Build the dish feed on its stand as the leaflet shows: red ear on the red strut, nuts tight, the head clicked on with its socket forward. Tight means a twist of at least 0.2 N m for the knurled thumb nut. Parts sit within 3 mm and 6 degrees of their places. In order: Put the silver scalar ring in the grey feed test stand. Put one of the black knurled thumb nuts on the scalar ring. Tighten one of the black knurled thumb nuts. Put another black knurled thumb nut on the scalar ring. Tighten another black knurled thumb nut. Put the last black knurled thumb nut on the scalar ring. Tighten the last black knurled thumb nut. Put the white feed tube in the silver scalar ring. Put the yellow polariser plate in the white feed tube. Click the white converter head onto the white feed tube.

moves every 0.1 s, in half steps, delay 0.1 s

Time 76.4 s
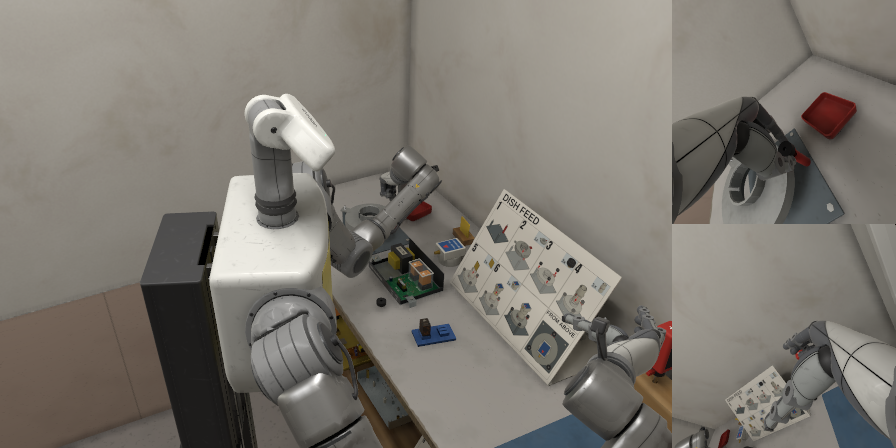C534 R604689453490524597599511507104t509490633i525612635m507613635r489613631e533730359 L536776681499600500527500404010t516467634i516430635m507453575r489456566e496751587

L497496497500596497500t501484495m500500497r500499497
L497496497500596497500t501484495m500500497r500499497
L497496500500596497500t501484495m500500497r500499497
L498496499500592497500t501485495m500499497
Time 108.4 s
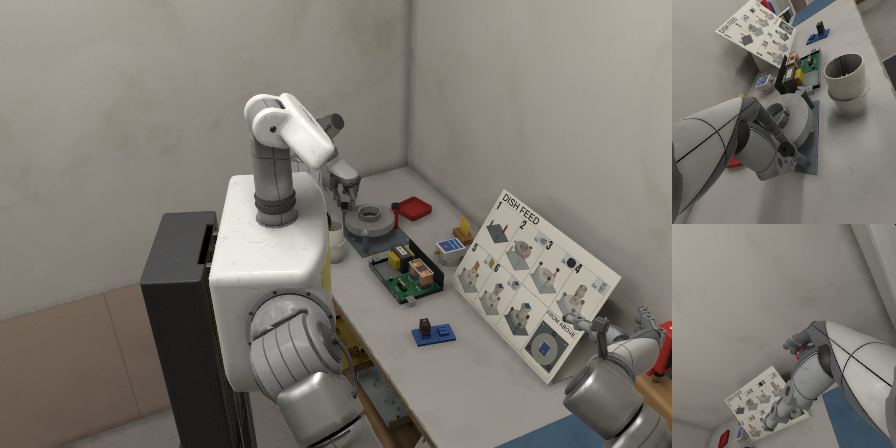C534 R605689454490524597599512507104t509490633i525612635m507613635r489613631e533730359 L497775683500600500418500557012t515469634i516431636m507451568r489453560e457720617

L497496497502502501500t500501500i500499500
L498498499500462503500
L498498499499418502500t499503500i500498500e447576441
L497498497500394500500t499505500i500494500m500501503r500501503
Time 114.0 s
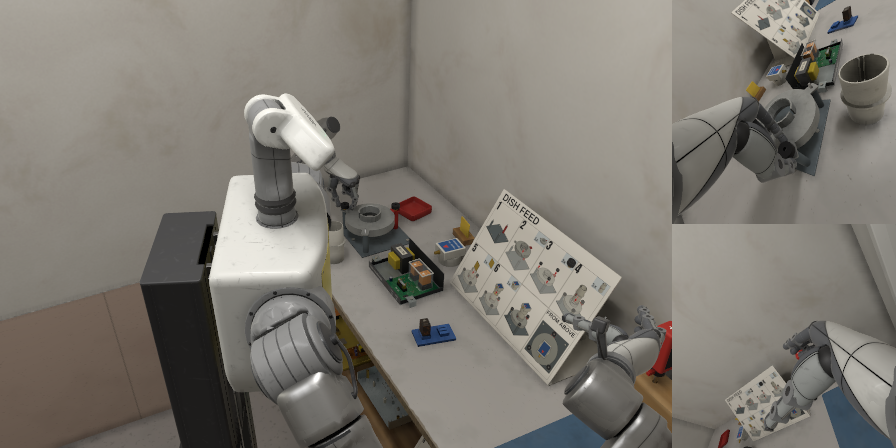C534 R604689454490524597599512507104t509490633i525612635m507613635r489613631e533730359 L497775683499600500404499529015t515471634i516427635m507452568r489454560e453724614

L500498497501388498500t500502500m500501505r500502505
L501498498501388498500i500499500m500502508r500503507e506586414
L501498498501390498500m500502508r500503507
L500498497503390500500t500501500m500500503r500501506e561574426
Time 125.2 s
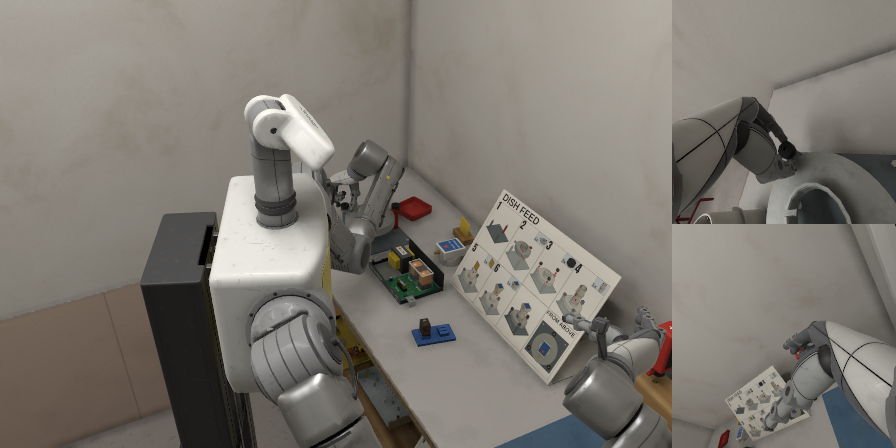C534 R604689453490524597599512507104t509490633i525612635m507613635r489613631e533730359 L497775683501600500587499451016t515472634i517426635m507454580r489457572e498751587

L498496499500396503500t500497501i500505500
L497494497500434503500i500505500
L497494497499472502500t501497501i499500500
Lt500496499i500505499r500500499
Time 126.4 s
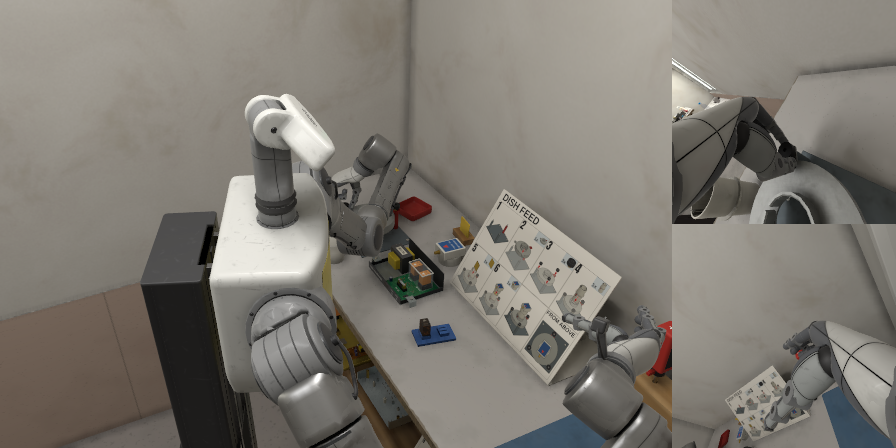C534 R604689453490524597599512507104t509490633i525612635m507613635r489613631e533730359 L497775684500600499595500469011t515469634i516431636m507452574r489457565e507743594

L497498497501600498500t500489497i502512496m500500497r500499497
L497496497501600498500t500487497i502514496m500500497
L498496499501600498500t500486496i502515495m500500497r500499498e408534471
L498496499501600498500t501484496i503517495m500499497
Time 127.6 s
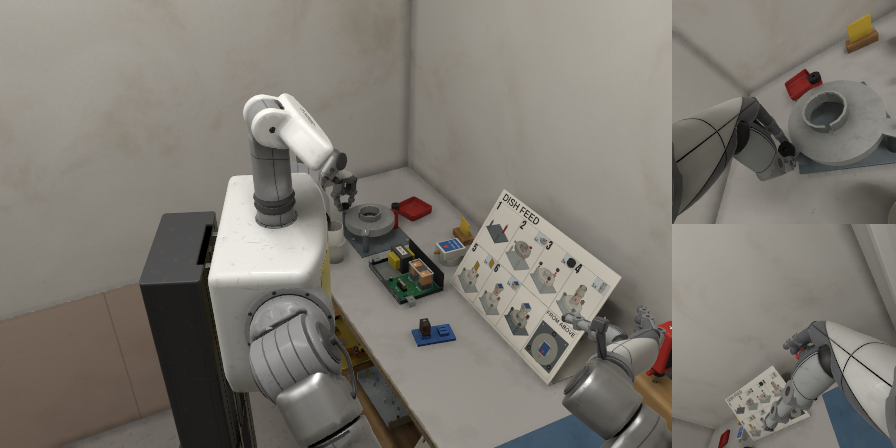C534 R604689453490524597599511507104t509490633i525612635m507613635r489613631e533730359 L497776683498600501428499431010t516468633i517431636m507451568r489453561e450749589

L497496497498544496500t500486496
L498496499497520497500t500486496
Lt500486496
Lt500486496
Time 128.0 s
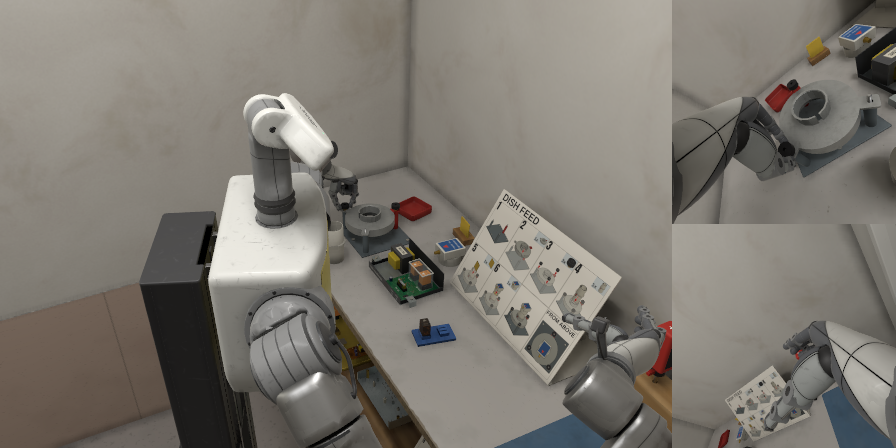C534 R604689453490524597599512507104t509490633i525612635m507613635r489613631e533730359 L497776683500600500408500460010t516468634i516431635m507451568r489453561e445742596

L497496497t500486496
L497496497500502500500t501476491i505527489m500500501
Lt503466485i507536482
L497496497500504500500t503465485i507537482
L498496496500506500500t503465485i507538481
L497496497500516500500t503465485m500500499
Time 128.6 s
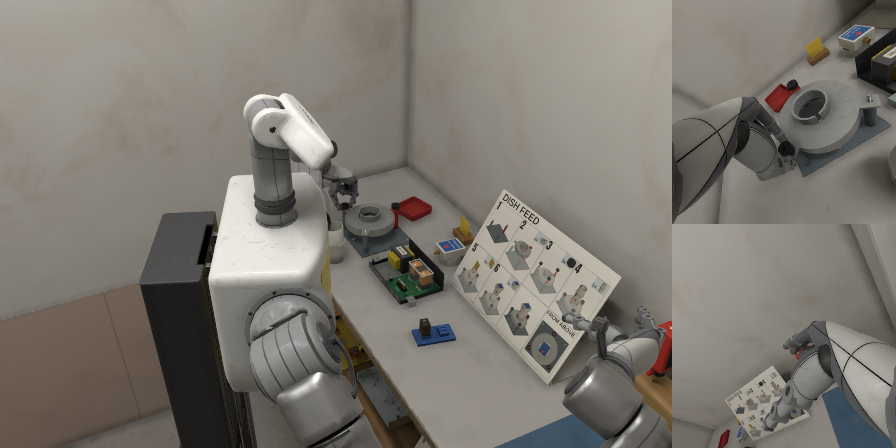C534 R604689453490524597599512507104t509490633i525612635m507613635r489613631e533730359 L497776683500600500408500461009t516467633i516431635m507451568r489453561e445742596

L497496497500536500500t503465484
L497496497500554500500t503465485
L497496497500560500500t503465485
L498496499500548500500t503465485
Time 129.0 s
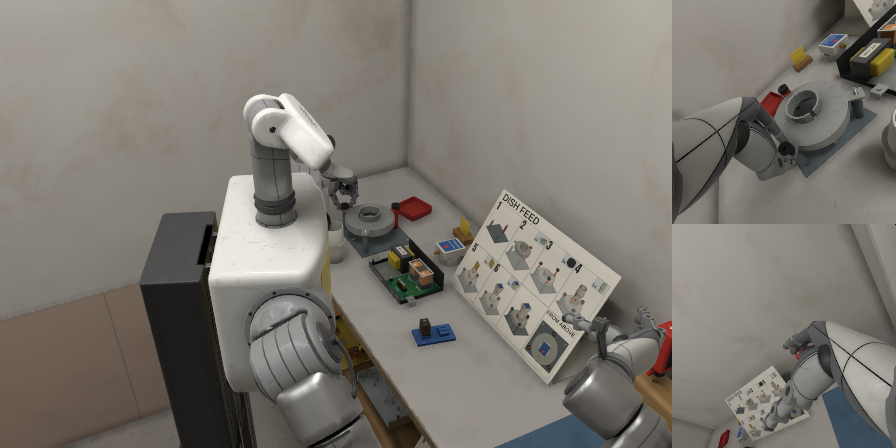C534 R604689453490524597599512507104t509490633i525612635m507613635r489613631e533730359 L497775683500600501402500482009t516467633i516431635m507451568r489453561e444737601

L498496499500526500500t503465484
Lt503465484
Lt503465484
Lt503465484
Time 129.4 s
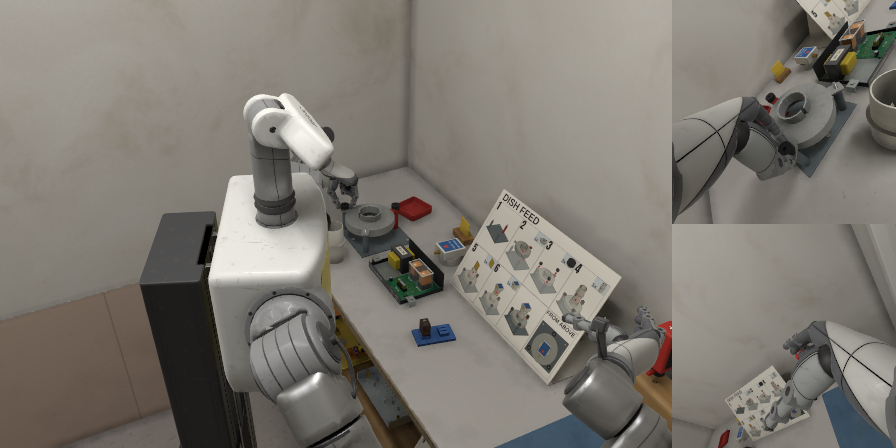C534 R604689453490524597599512507104t509490633i525612635m507613635r489613631e533730359 L497775683500600501400500503009t516467633i516431635m507451568r489453561e445732605

L498496496499518502500t502465484
L498496496499544502500t502465484
L497496497500548500500t502465484
L497496497500528500500t502465484
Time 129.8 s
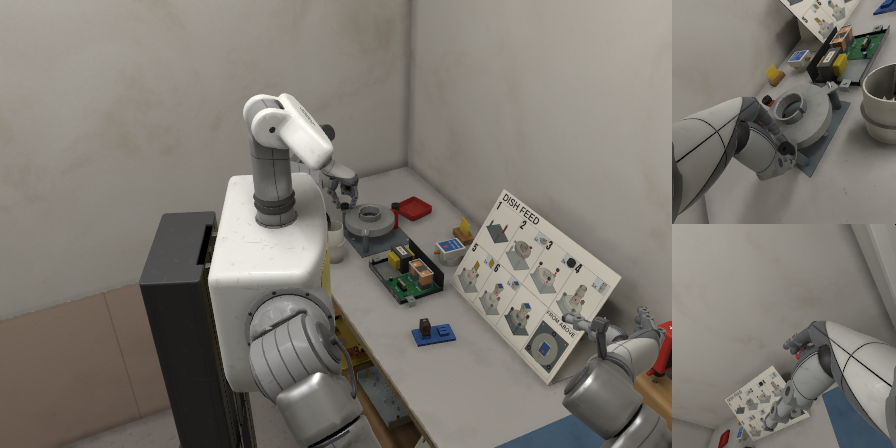C534 R604689453490524597599512507104t509490633i525612635m507613635r489613631e533730359 L497775683500600500401500515009t516467633i516431635m507451568r489453561e447729609

Lt502465485
Lt502466485
L498496496500504500500t502466485
Lt502466485
Lt502466485
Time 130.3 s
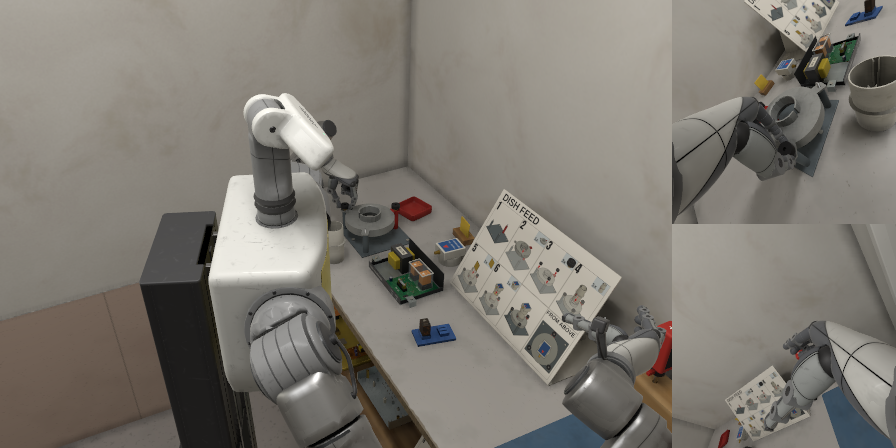C534 R604689453490524597599512507104t509490633i525612635m507613635r489613631e533730359 L497775683501600500404501527009t516467633i516431635m507451567r489453561e448726611

L500496497500516500500t502465485
L500496497499538502500t502466485
L500498497500554503500t502465485
L500498500502560501500t502465485
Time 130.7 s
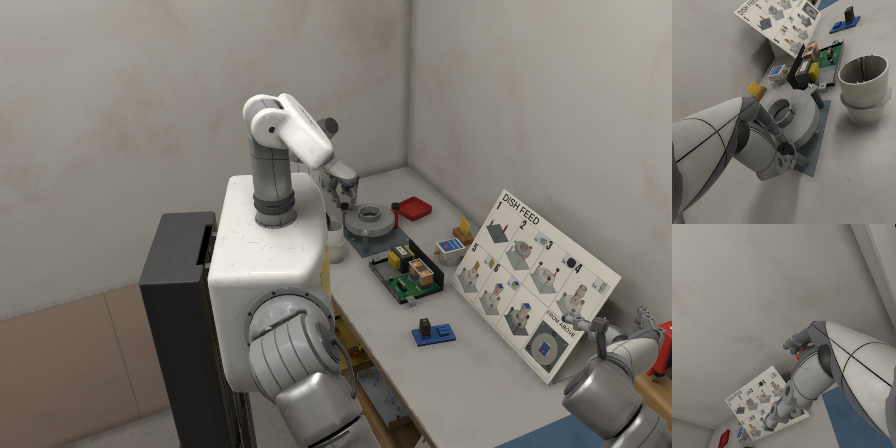C534 R604689453490523597599511507104t509490633i525612635m507613635r489613631e533730359 L497775683500600499409500542009t516466633i516432635m507451567r489453561e451723614

L500496503500550500500t502465485
Lt502466485
Lt501466485
L506496505503502500500t504466485
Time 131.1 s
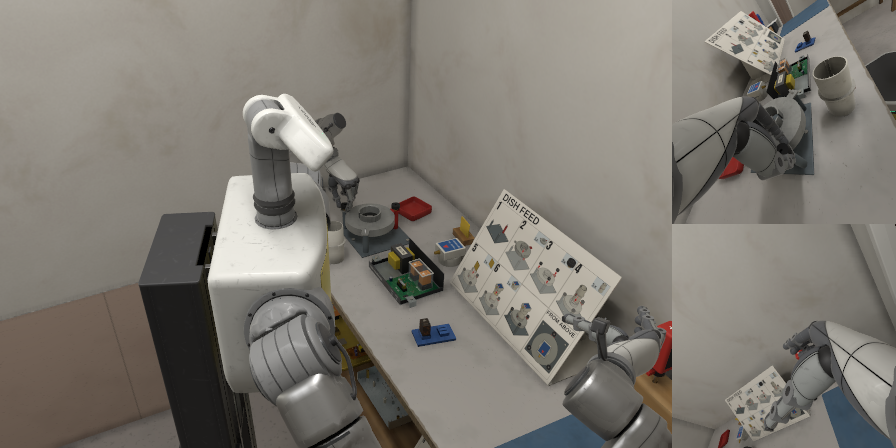C534 R604689453490523597599512507104t509490633i525612635m507613635r489613631e533730359 L496776682500600499423500564007t516465633i516432635m507451567r489453561e458716620

Lt503467485
Lt503467484i507536482
Lt501482494i503520493
L506494505t500500501i499500500
Lt500501500i500499500
L506494505
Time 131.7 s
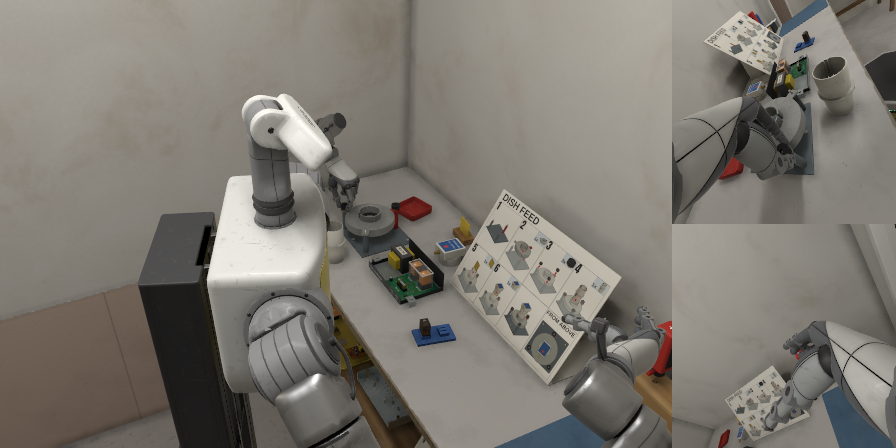C534 R604689453490523597599511507104t509490633i525612635m507613635r489613631e533730359 L496775682500600499423500564009t516466634i516431635m507451567r489453561e458716620

L503492503t500499499i500501500
Lt500499499i500500499
L498484499t500502499i500497499m500500501
L497470497t499506500i500494500m500501506r500502505
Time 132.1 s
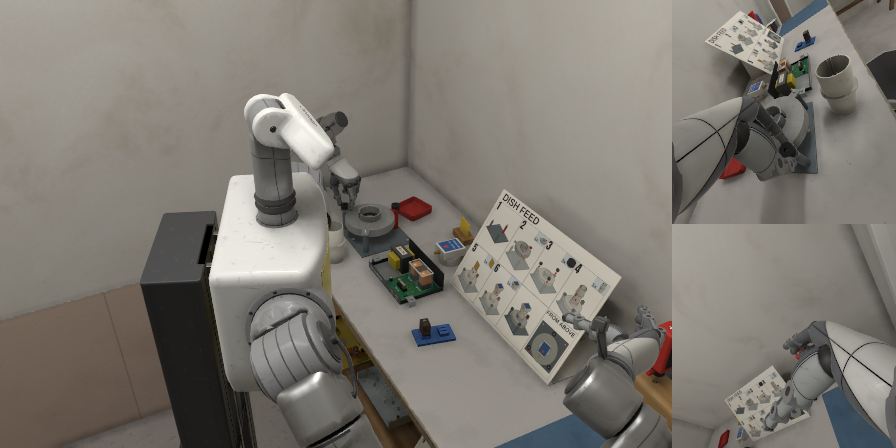C534 R604689454490524597599512507104t509490633i525612635m507613635r489613631e533730359 L497775683500600500424500564013t515469634i516429636m507451567r489453561e459715620

L497448497t499507500i500493500m500502508r500503507e475476508
L500426497t499504501i500497501m499502508r500503507e459454513
L503408490501500498500m499500506r500501506e444444511
L516400471501498496500i500502500m500499504e436454502
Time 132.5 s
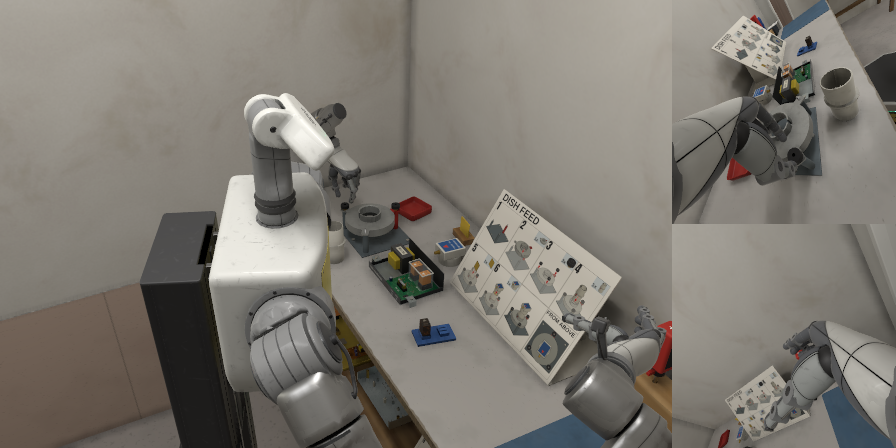C534 R604689453490524597599512507104t509490633i525612635m507613635r489613631e533730359 L497768683500600500424499564021t514475634i516423635m507453574r489456566e453711621

L534418445502496491500t500499500m500500503e436488486
L557456418505494488500m500500502r500500501
L571486401506492487500t500503500i500497500
L578498393506492487500i500496500
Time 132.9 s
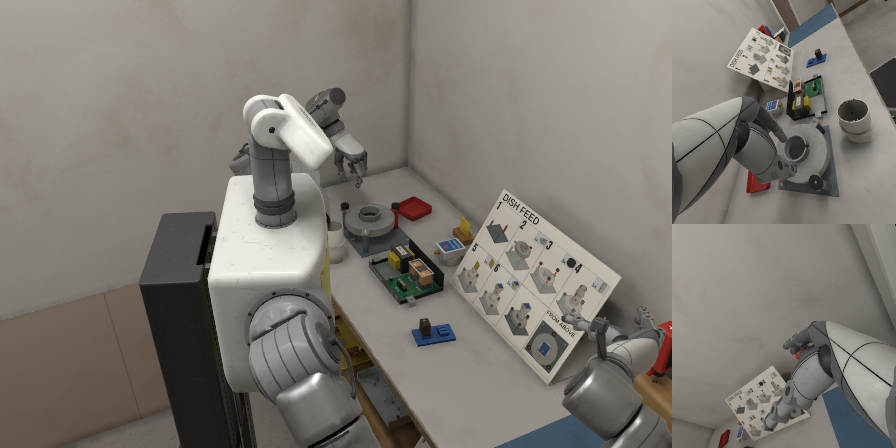C534 R604689453490523597599511507104t509490633i525612635m507613635r489613631e533730359 L505750674503600504422500563020t514475634i516424635m507454580r489456571e440708618

L576498392506492484500
L576500392506492484500t500502500
L576500392506492484500
L577498390506492484500
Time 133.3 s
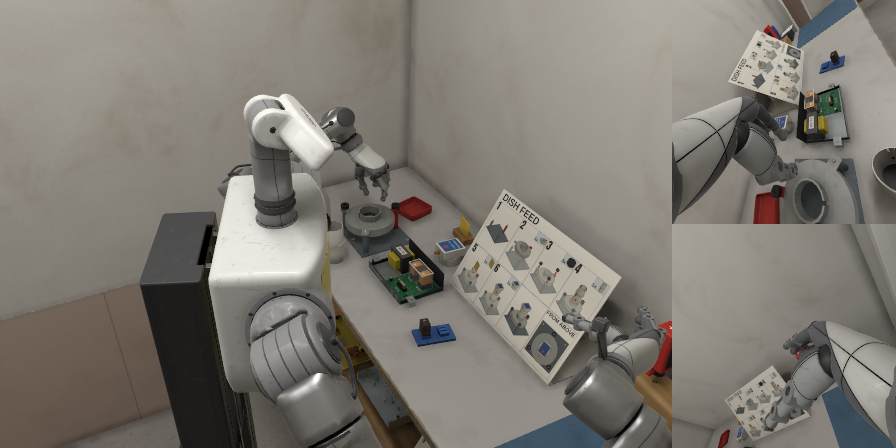C534 R604689453490524597599512507104t509490633i525612635m507613635r489613631e533730359 L519750655511599509419503559025t514478634i517420635m507453580r489457571e433719610

L577498390506492484500
L579498391506492484500
L578500393506492484500
L578498393506492484500e536562462
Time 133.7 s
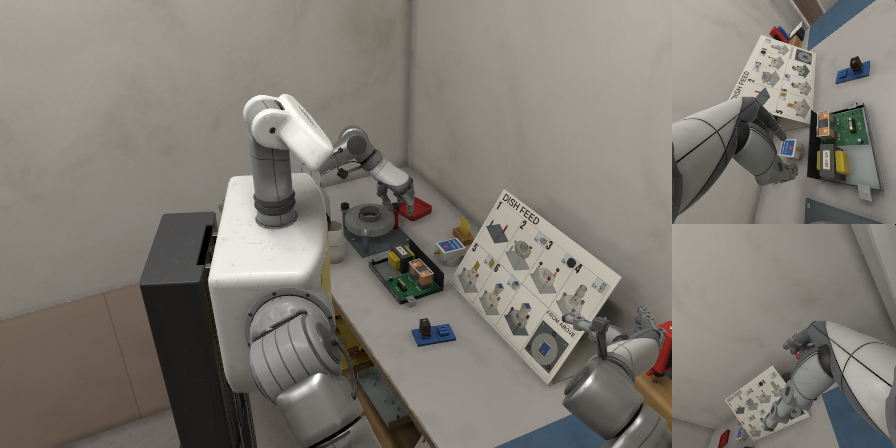C534 R604689453490524597599512507104t509490633i525612635m507613635r489613631e533730359 L535750634519597515416508554026t514479634i517420635m507453580r489457571e434729603

L577498390504492485500e547566461
L579498391503492487500e560564461
L578498393503492490500e569560463
L578498393504492493500e581558461
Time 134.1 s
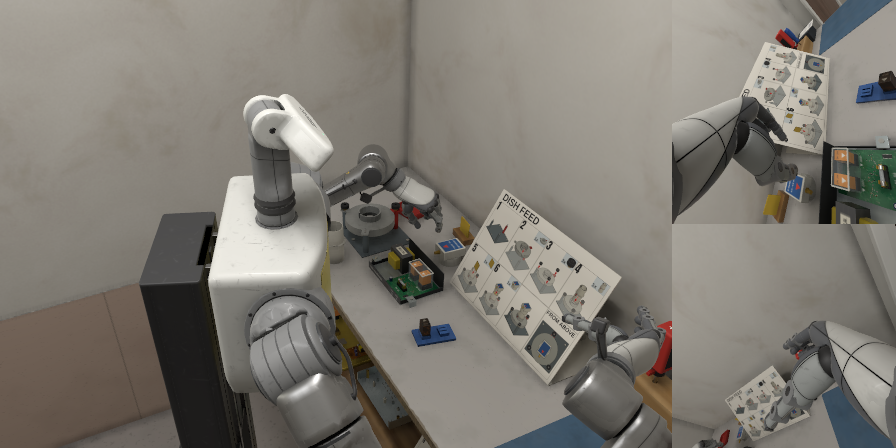C534 R604689453490524597599512507104t509490633i525612635m507613635r489613631e533730359 L554750610527594520414515549026t514479634i517420635m507453580r489457571e443742596

L578498393504492495500e593556460
L578498393504492495500e601552456
L578498393504492498500e609546452
L578496396502492501500e617538449
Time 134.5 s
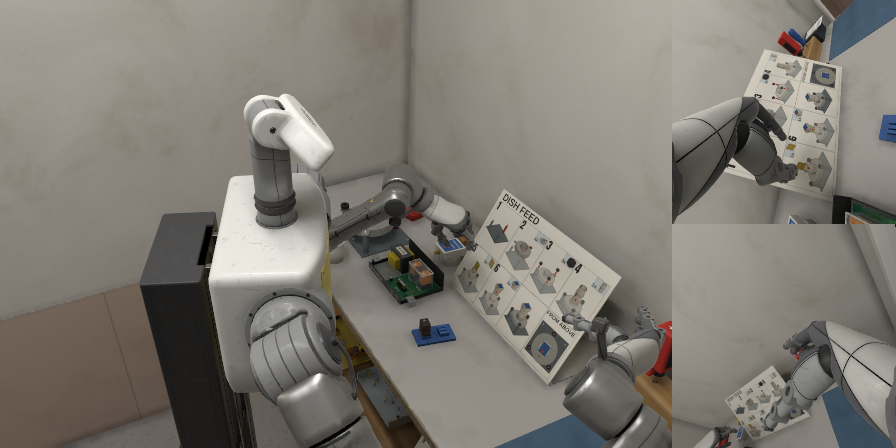C534 R604689453490524597599512507104t509490633i525612635m507613635r489613631e533730359 L571750588529592524412516544026t514479634i517420635m507453580r489457571e462753588

L578496396500492503500e621528444
L578498396501492506500e621520441
L578498396502492507500e622512437
L578496396502492507500
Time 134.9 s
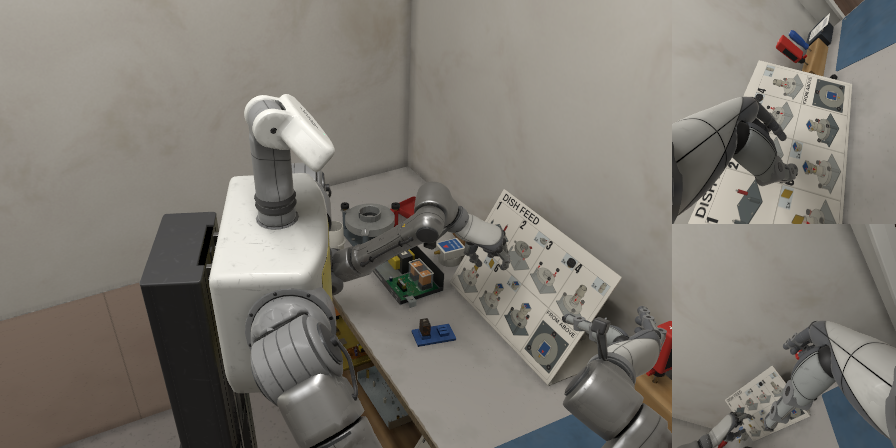C534 R604689453490524597599512507104t509490633i525612635m507613635r489613631e533730359 L587750567525593527409514539026t514479634i517420635m507453580r489457571e486759576

L578498396501492506500
L579498397501490506500
L579498397501490506500
L578496396502492507500
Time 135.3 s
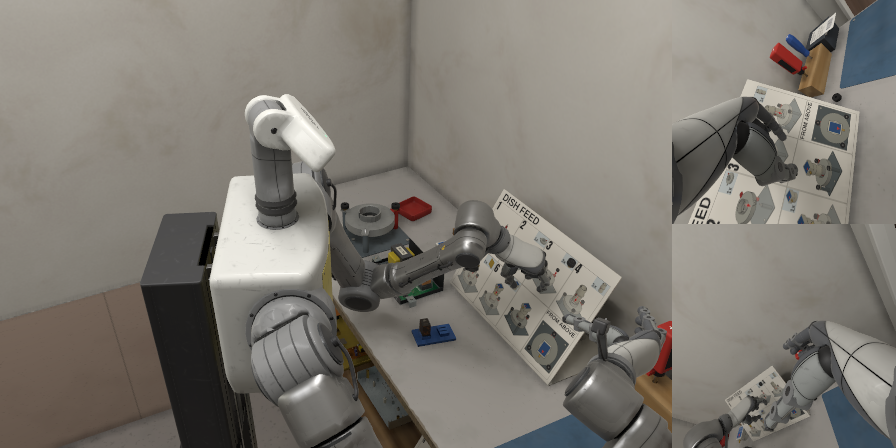C534 R604689453490523597599512507104t509490633i525612635m507613635r489613631e533730359 L604750546518594529406508532026t514479634i517420635m507453580r489457571e509759562

L579496394503492505500e595464441
L578498396502492504500e594454455
L576508402502492504500e588448471
L571524408501492506500e577446478
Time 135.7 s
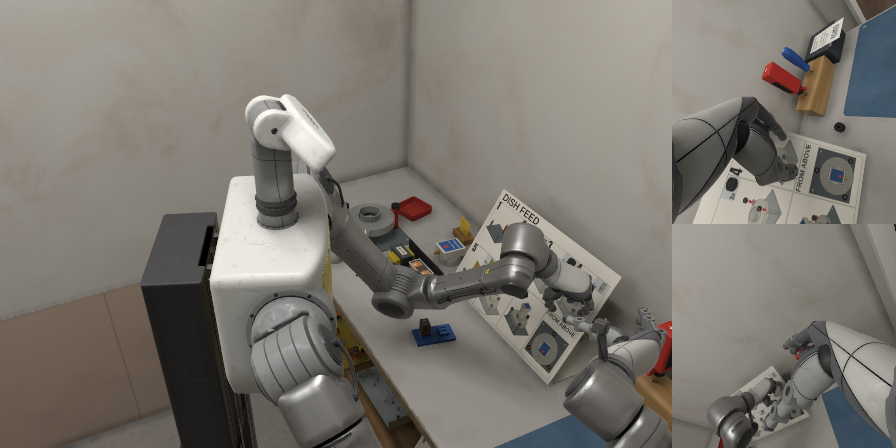C534 R604689453490523597599512507104t509490633i525612635m507613635r489613631e533730359 L619750527512594532404503527026t514479634i517420635m507453580r489457571e529752549

L552554434500494503500e547464490
L525588469
L504608495
L496604505
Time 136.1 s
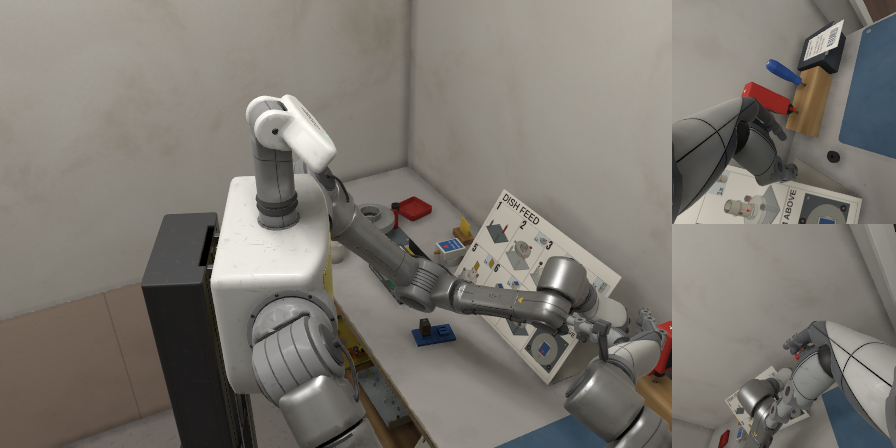C534 R605689453490523597599512507104t509490633i525612635m507613635r489613631e533730359 L632760509507593535402499521026t514479634i517420635m507453580r489457571e539745546

L496588505
L496574505
L496556505e488508508
L496540505e496500515
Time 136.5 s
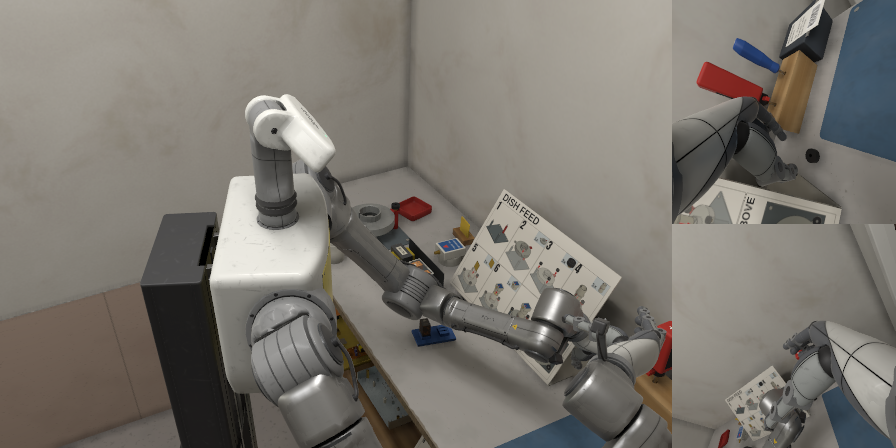C534 R604689453490523597599511507104t509490633i525612635m507613635r489613631e533730359 L632779509507594534402500522026t514479634i517420635m507453580r489457571e533750546

L496524505e503496513
L497512503
L497506503
hold
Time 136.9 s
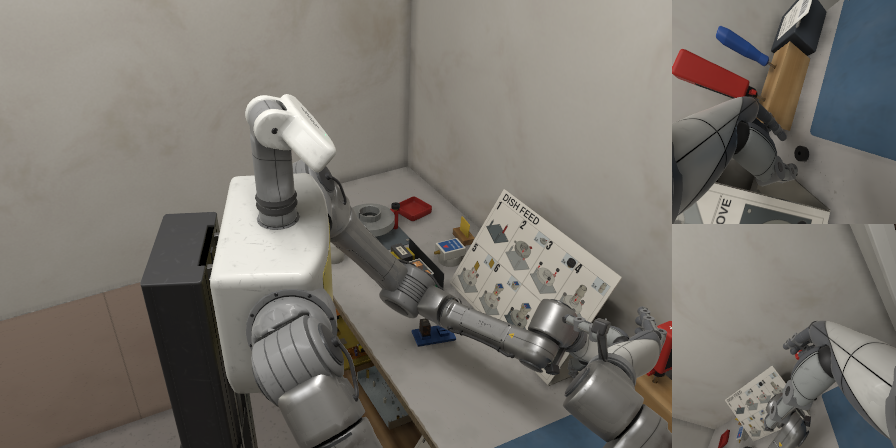C534 R604689453490523597599512507104t509490633i525612635m507613635r489613631e533730359 L632785510508594534402500522026t514479634i517420635m507453580r489457571e532750548

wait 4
L497498503
hold
L499498504
hold
